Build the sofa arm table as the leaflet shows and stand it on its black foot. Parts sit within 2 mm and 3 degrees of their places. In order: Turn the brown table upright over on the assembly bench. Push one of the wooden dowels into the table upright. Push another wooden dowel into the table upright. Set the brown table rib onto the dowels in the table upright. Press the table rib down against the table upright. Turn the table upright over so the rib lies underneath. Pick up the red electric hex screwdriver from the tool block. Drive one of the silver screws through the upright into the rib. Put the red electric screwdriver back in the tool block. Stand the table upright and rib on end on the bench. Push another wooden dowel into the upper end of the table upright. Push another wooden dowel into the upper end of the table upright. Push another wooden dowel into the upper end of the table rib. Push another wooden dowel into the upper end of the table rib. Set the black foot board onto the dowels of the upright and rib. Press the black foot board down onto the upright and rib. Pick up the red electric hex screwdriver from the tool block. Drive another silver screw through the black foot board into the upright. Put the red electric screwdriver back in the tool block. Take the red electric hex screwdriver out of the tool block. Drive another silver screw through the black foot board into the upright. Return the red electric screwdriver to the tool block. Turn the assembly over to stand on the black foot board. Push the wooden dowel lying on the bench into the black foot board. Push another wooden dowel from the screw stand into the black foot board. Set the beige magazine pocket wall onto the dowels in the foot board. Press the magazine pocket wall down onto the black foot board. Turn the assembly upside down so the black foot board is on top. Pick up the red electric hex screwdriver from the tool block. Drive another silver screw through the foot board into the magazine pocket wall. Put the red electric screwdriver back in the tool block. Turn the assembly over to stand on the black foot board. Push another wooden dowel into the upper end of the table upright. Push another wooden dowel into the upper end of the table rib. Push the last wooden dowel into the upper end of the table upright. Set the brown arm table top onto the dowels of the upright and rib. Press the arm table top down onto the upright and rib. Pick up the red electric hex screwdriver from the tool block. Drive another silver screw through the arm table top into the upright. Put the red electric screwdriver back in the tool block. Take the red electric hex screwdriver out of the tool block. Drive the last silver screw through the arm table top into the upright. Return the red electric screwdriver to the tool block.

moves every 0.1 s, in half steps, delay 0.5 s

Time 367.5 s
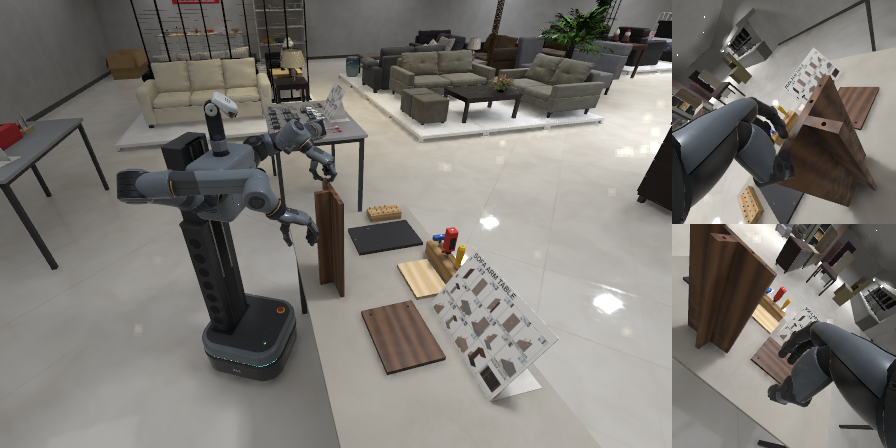C533 R469656471500600500593500537045t517516624i526578624m506578624r485578621e359605467 L488644554511599496405512527007t517470607i525437612m506456575r487460567e473627649

L568560567495478511500
L567560565497478512500i500501499
L561558561497480512500
L559556561495480511500
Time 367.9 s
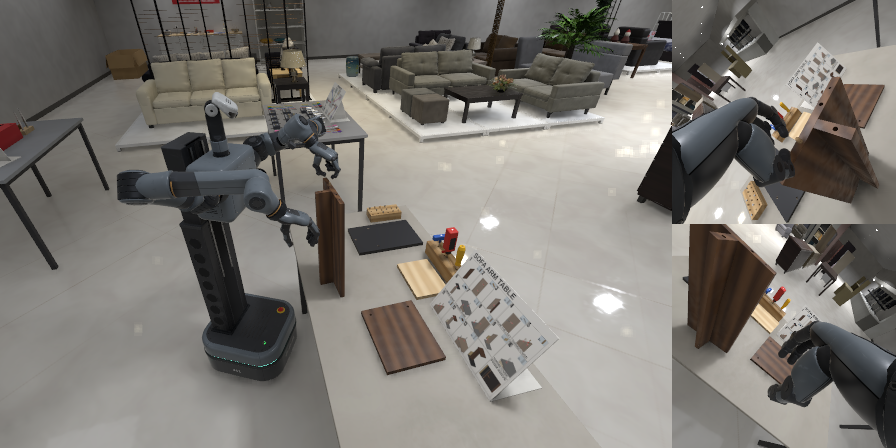C533 R469656471500600500593500537045t517516624i526578624m506578624r485578621e359605467 L492642557508600497403508523007t517470607i525435613m506456575r487460567e472624650

L563556564495478511500e481520538
L565556564497478510500e483514530
L565558564498478508500e484514527
L563558562498478508500
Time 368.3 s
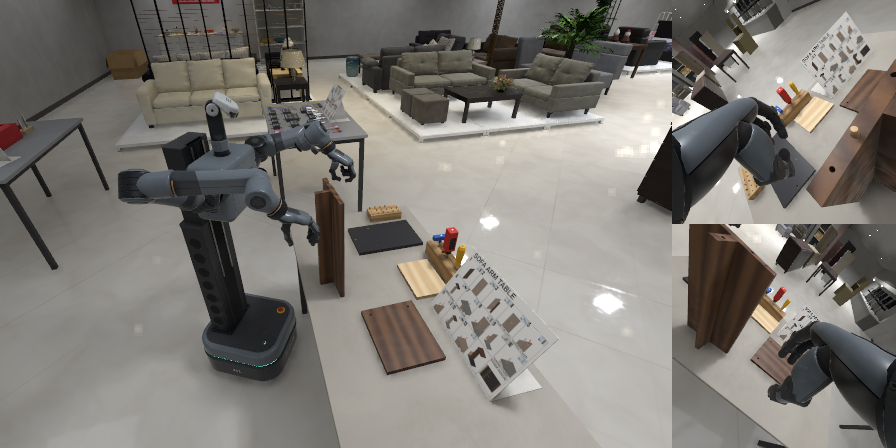C533 R469656471500600500593500537045t517516624i526578624m506578624r485578621e359605467 L508656573498600493400499505006t517469607i525438609m506456575r487460567e468634665

L561556561498480506500
L561558561501480504500
L563558564501478502500
L559558563501478502500
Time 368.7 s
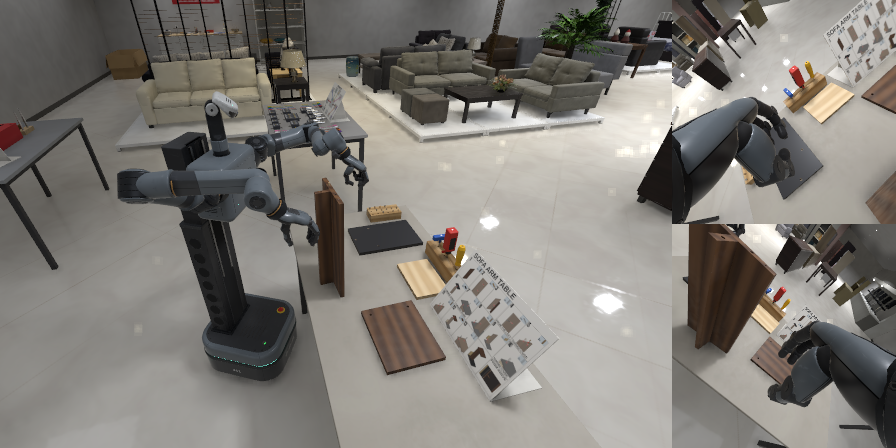C533 R469656471500600500593500537045t517516624i526578624m506578624r485578621e359605467 L520667586493599490401492491006t517469607i525438609m506456575r487460567e465637671

L554560566501476502500
L546562570501476502500
L539562574503476503500
L530564575503476503500e494514507
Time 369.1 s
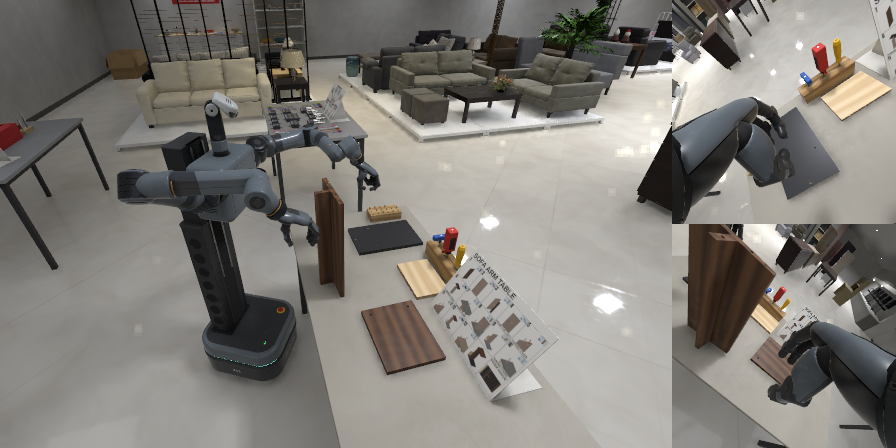C533 R469656471500600500593500537045t517516624i526578624m506578624r485578621e359605467 L534679599489599487404487475006t517469607i525438609m506456575r487460567e463641674

L523564578502476501500e493510510
L519564578502476501500
L517566580504476501500
L517564578506476500500
